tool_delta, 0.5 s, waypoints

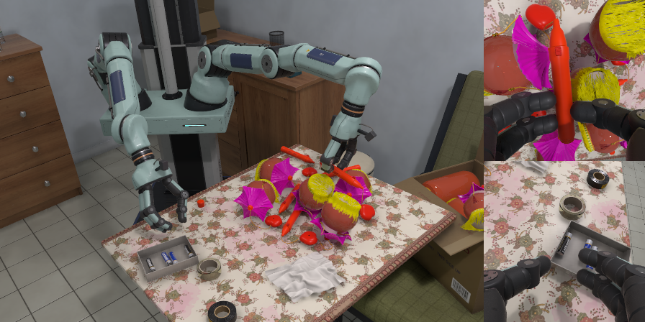R -252 762 1017, 38 78 -50, -69 -13 -71, 34, tips 0 -29 176, 15 27 178, -15 27 178. L 202 708 1137, -28 96 -5, -58 -21 -79, 14, tips 0 18 158, 15 -18 159, -15 -18 160. Camera 1562, -4 50 86, 100 8 0

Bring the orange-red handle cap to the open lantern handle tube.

R483443476516477468499t500501500i500499500m500500500 L500500500500500500487t500490495i500511494m500509495
